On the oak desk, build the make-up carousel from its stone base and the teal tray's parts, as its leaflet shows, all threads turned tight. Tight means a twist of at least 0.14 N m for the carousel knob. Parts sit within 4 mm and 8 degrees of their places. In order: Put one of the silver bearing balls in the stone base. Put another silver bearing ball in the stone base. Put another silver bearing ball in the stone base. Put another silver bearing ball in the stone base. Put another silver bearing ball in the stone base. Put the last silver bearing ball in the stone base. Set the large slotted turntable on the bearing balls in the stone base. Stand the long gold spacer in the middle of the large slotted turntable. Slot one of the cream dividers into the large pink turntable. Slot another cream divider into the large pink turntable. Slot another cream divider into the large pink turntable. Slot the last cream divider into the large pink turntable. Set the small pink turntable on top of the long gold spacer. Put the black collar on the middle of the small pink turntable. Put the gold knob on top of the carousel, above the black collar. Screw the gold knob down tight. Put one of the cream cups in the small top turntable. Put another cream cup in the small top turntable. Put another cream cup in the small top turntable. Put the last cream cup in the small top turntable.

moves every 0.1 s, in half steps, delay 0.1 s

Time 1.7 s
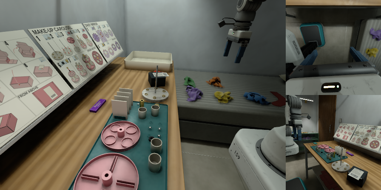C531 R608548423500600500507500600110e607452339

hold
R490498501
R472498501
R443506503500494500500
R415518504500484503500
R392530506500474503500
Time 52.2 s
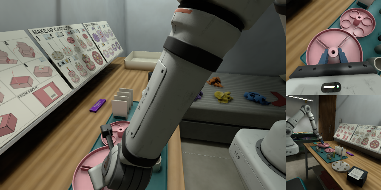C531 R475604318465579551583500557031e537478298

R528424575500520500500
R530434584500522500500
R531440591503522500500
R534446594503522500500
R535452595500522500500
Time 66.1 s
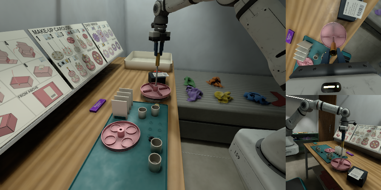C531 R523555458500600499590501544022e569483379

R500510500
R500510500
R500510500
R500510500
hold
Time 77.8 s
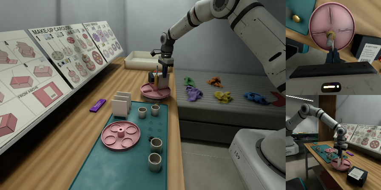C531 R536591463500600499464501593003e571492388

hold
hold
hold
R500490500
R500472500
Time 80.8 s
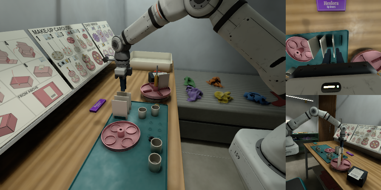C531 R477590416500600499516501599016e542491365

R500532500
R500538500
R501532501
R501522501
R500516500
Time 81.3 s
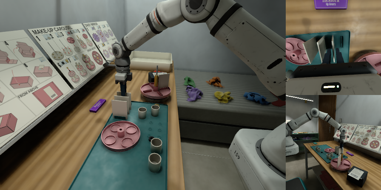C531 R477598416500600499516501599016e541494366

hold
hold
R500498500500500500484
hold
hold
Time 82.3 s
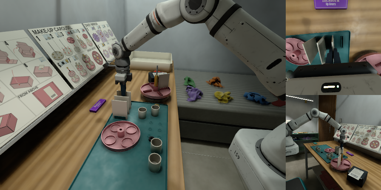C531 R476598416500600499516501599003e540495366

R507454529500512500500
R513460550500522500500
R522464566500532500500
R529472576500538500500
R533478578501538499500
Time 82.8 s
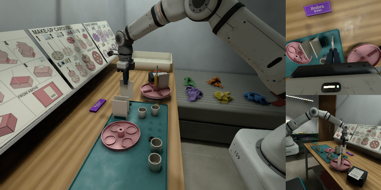C531 R480585427500600499534501594003e544494369

R537482577501538499500
R542482576500538500500
R547484573500540500500
R550486570500540500500
R553488568500538500500
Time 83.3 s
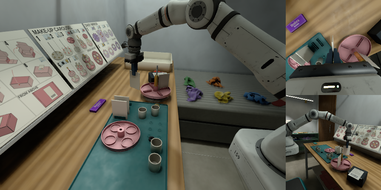C531 R491580448500600499566501575003e549500379

R558490566500538500500
R561492564501538499500
R562494557501538499500
R559496550501534501500
R557498542500530500500
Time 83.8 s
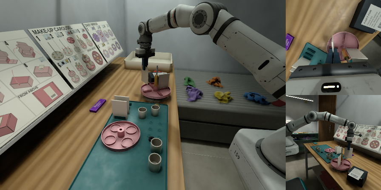C531 R506578465500600499588500548003e556505388

R551504535500520500500
R544510528500510500500
R532518517
R517524509
R506528503501500499500
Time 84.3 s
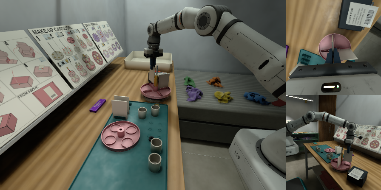C531 R517581472499600499593501537003e562506393

R501524501
R500514497
hold
hold
hold
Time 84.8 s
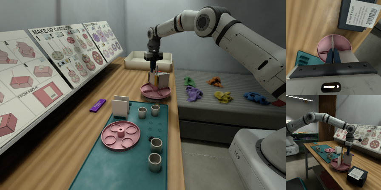C531 R517585472500600500593500537003e562507393

hold
R501502499500498500500
R500506497
R499508496500498500500
R499510496500498500500
R500510497
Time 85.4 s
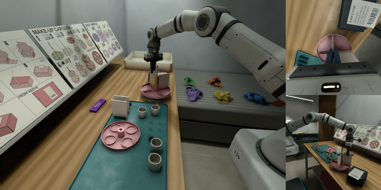C531 R517587471500600499592500538003e562507393

R500510500
R500510500
R500510500
R501510499
R501510499
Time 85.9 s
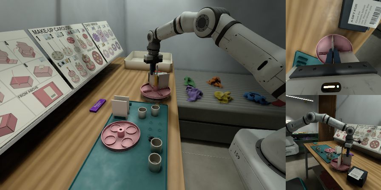C531 R517590471500600500592500538003e562508393

hold
hold
hold
R500500500500500500510
hold
hold
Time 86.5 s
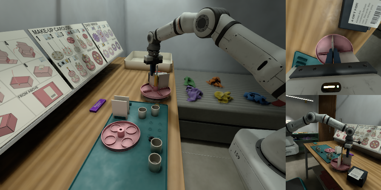C531 R517591471500600500592500538003e562508394

hold
R500488500
R500470500
R497460497
R493464490
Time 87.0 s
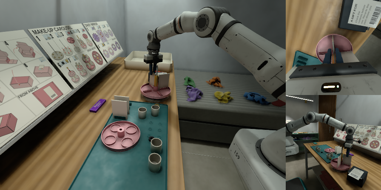C531 R517588471500600500592500538013e562507393

R483474475500492500500
R471484453500482500500
R458490436500472500503
R451494425500464500500
R447498421500462500500
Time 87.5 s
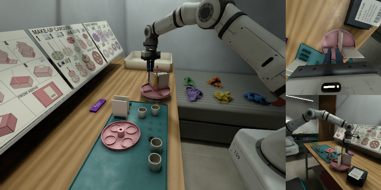C531 R511582462500600500587500549013e560499387

R447498421499462501500
R449500420499462501500
R450502421500462500500
R449504420500460500500
R447506421499460499500
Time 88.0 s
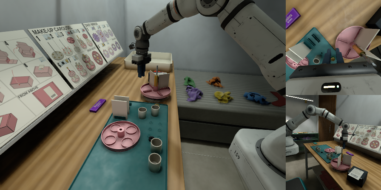C531 R499582443500600500567501574016e554490375

R448508423499462499500
R448508423500462500500
R450510421499462501500
R451512423499464501500
R454516431500470500500
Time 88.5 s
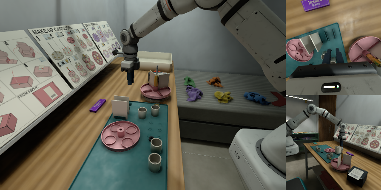C531 R484584420500600500533500594016e548486365

R460518441500478500500
R471520456500486500500
R483520472
R491516484
R497508494
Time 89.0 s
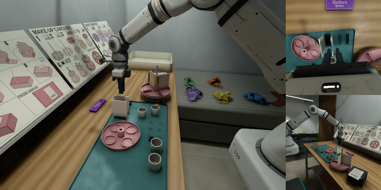C531 R475589406500600500516500599016e542487359

hold
hold
hold
R500516500
R500532500
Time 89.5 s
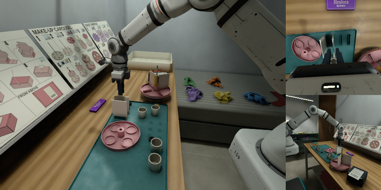C531 R475590405500600500516500599016e542487359

R500538500
R500532500
R501522501
R500514500
R500506500
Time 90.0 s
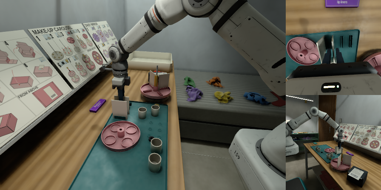C531 R475598405500600500516500599016e539491361

hold
R500500500500500500484
hold
hold
hold
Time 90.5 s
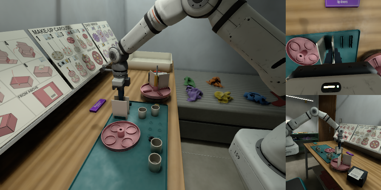C531 R475599405500600500516500599004e539491361

R500496500
R500478500
R501458501
R512450508500506500500
R523452517500512500500
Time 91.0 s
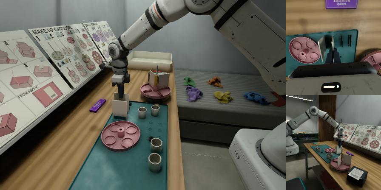C531 R475593405500600500516500599003e540489360

R540458529499522501500
R553464538500532500500
R563472543499536499500
R563476545499538499500
R564480547500538500500
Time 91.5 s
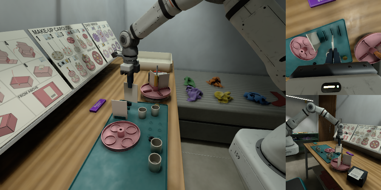C531 R486585413500600499538501593003e549482362

R566484546500538500500
R566484546500538500500
R567488547501538499500
R566488548501538499500
R566490548500538500500
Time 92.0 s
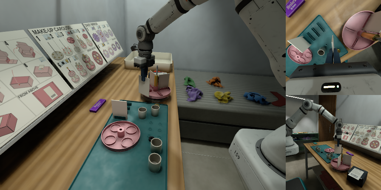C531 R505580427500600499570500571003e559478366

R567492547500538500500
R566494546500536500500
R559496541500532500500
R552498539500528500500
R547502533501520499500
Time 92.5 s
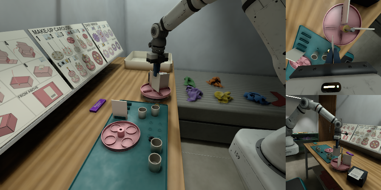C531 R522578439499600499589501545003e567477371

R540508529501510499500
R527518518
R514528509
R504530502
R500524500500500500500
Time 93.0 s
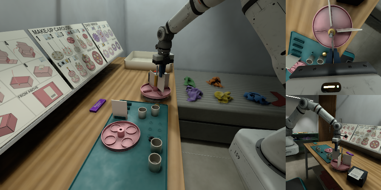C531 R529583444500600500592500539003e570479375

R500512500
R500504500
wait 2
R499500501
R498504504
R498508504
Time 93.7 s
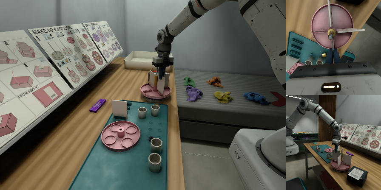C531 R529585444500600500592500539003e570480376

R499510501
R499508501
R500510500
R500510500
R500510500
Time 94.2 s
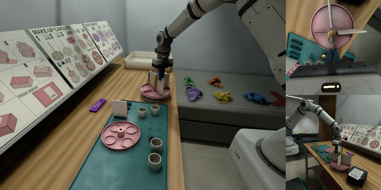C531 R528588445500600500592500539003e569481377

R500510500
R500510500
R500508500
hold
hold
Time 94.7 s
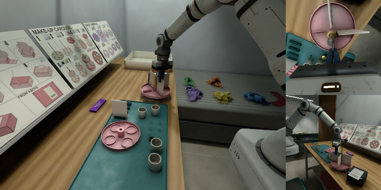C531 R528591445500600500592500539003e568483378

hold
hold
R501500499500500500510
hold
hold
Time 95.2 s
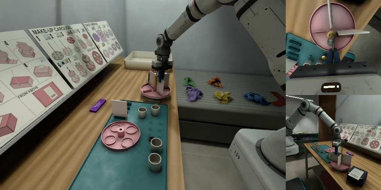C531 R528591445500600500592500539003e568483378

hold
R499496501
R500480500
R499464499
R495460494
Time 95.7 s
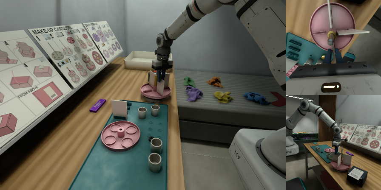C531 R528589445500600499592500539013e569482378

R486468488500498500500
R470480473500488500500
R453488457500476500503
R440492446500468500500
R435496443500464500500
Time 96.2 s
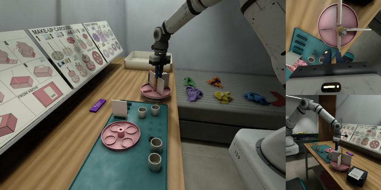C531 R522582439500600500588500547014e567478373

R434500439499462499500
R434502439499460499500
R434502439499460501500
R434504439499462501500
R434504439500462500500
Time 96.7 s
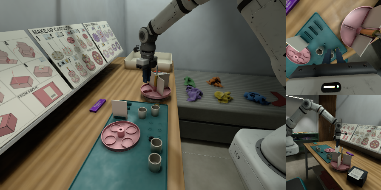C531 R505582423500600499567500574016e559477365

R432506440500462500500
R433508442499462501500
R435510440499462501500
R436512442501464501500
R439514445501466501500
